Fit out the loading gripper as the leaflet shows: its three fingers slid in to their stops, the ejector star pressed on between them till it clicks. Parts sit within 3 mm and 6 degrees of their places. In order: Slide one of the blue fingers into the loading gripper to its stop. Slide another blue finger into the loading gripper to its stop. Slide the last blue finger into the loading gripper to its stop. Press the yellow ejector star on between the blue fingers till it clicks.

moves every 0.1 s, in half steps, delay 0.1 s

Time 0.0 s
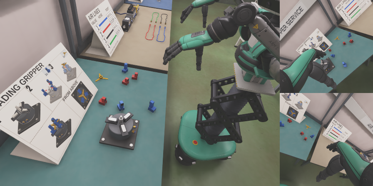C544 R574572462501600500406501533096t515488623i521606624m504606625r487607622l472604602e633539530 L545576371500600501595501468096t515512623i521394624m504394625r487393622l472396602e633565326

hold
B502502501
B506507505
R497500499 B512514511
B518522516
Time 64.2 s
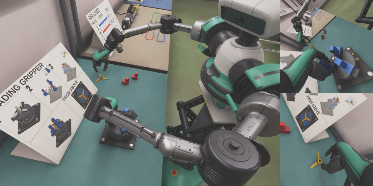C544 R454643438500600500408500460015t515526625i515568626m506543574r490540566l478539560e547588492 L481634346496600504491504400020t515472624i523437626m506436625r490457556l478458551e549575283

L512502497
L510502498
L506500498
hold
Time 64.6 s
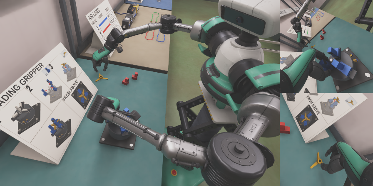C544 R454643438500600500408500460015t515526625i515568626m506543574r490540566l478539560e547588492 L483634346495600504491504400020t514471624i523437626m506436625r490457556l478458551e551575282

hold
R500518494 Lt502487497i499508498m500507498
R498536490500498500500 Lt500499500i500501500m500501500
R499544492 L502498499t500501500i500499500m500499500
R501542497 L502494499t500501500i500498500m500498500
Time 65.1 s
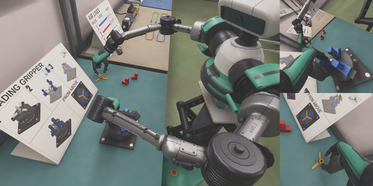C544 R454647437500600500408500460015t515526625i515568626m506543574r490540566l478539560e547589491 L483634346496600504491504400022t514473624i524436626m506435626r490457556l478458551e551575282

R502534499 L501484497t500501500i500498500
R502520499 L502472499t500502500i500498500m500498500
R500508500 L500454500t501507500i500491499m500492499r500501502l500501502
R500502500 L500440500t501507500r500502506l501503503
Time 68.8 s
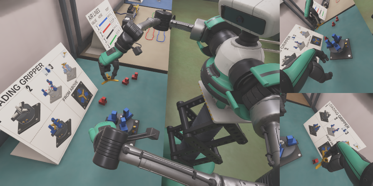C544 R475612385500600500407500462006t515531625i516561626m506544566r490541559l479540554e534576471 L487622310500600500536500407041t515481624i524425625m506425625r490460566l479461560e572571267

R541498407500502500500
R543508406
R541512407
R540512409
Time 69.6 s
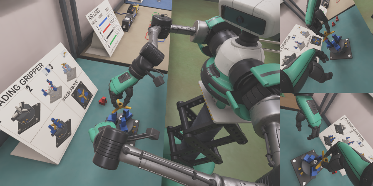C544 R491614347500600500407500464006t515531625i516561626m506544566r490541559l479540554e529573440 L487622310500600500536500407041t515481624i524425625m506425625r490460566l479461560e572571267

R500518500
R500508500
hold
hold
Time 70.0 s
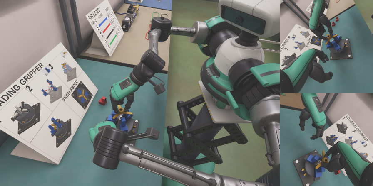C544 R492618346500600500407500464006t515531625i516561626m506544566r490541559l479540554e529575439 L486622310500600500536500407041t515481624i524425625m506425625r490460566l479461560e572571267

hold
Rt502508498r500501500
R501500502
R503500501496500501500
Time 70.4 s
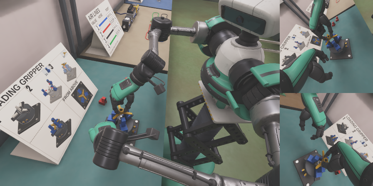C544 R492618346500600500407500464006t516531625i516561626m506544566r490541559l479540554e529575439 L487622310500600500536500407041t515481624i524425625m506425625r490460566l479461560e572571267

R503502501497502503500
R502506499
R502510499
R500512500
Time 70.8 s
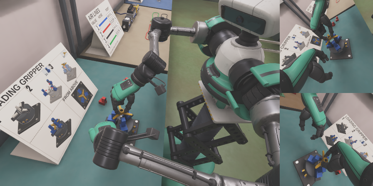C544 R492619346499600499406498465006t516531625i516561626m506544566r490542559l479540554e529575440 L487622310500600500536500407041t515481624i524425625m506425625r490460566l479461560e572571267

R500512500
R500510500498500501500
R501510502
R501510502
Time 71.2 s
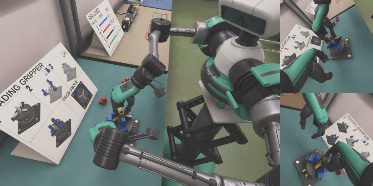C544 R492622346499600498406498465006t516531625i516561626m506544566r490542559l479540554e529576440 L486622310500600500536500407041t515481624i524425625m506425625r490460566l479461560e572571267

R502510499
R502510499
R500510500
R500510500
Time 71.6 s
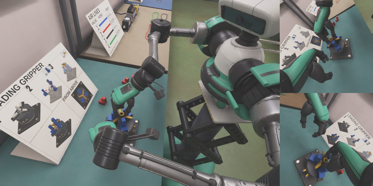C544 R492624346498600498406498465006t516531625i516561626m506544566r490542559l479540554e529578440 L487622310500600500536500407041t515481624i524425625m506425625r490460566l479461560e572571267

R500512500
R500512500
R500510500
R500510500
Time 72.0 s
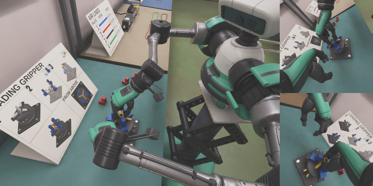C544 R492627346499600498406498465006t516531625i516561626m506544566r490542559l479540554e529579440 L486622310500600500536500407041t515481624i524425625m506425625r490460566l479461560e572571267

R502510499
R502508499
R501508502
hold
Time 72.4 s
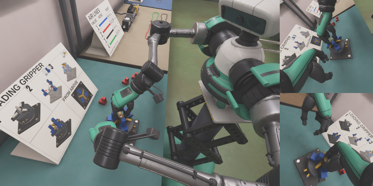C544 R492628346498600498406498465006t516532625i516561626m506544566r490542559l479540554e529579440 L487622310500600500536500407041t515481624i524425625m506425625r490460566l479461560e572571267

hold
R500500500
R500492500
R502492499
hold
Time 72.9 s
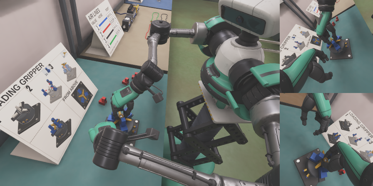C544 R492628346499600498406498465006t517532625i516562626m506544566r490542559l479540554e529579440 L486622310500600500536500407041t515481624i524425625m506425625r490460566l479461560e572571267

hold
Rt500506499i501493498
R500492500t500502499i500497499
Rt500499500i500501500
R503492501t500499500
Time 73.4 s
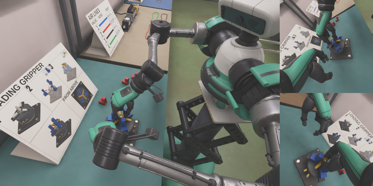C544 R492627345498600498406498465006t517531625i516561626m506544566r490542559l479540554e529579440 L486622310500600500536500407041t515481624i524425625m506425625r490460566l479461560e572571267

R503488501t500498500i500503500
R500480500t500497500i500503500
R500470500t499496500i499505500m500500502r500500502l500500502
R501462502t499498500i499503500r500500503l500500503
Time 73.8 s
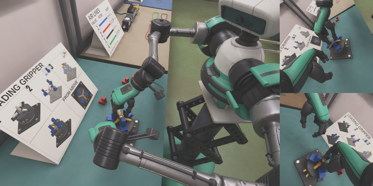C544 R492623346498600498406498465010t516529625i516564626m506544566r490542559l479540554e529577440 L487622310500600500536500407041t515481624i524425625m506425625r490460566l479461560e572571267

R509460505502500499500i499501499m500500502r499501503l500500503
R518462512503500497500m500500502r500500502
R535466525m500500502r500500502l500500502
R553468535500500500500m500500502
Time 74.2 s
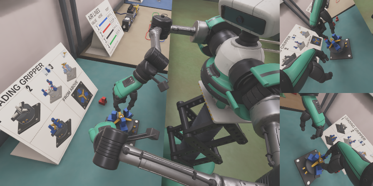C544 R495615347500600499406499465013t516527625i515566625m506544569r490542563l478540557e529573441 L487622310500600500536500407041t515481624i524425625m506425625r490460566l479461560e572571267

R556472538m500500502r500500502
R553474535i500499500m500500502r500499501
R543478528500500500500m500500502r500499501l501499501
R534484521m500500502r500499501e501502519
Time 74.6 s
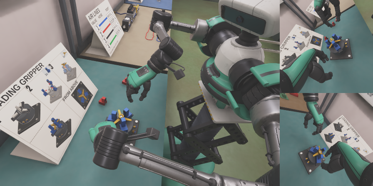C544 R506609355499600498406498465012t516527625i515566625m506543571r490541565l478540558e529570449 L487622310500600500536500407041t515481624i524425625m506425625r490460566l479461560e572571267

R520492512m500500502e500504511
Rm500500502
hold
R500500500500500500500
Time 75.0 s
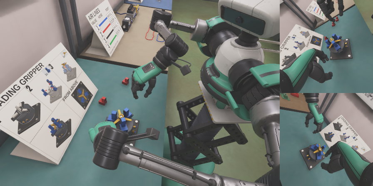C544 R510608357499600498406498465012t516527625i515566625m506543574r490541566l479539559e529570452 L486622310500600500536500407041t515481624i524425625m506425625r490460566l479461560e572572267

hold
hold
hold
hold
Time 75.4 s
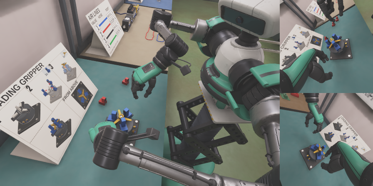C544 R510608357499600498406498465012t516527625i515566625m506543574r490541566l479539559e529570452 L487622310500600500536500407041t515481624i524425625m506425625r490460566l479461560e572572267

hold
R500498500
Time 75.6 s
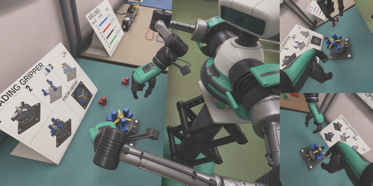C544 R510608357499600498406498465012t516527625i515566625m506543574r490541566l479539559e529570452 L487622310500600500536500407041t515481624i524425625m506425625r490460566l479461560e572572267

done
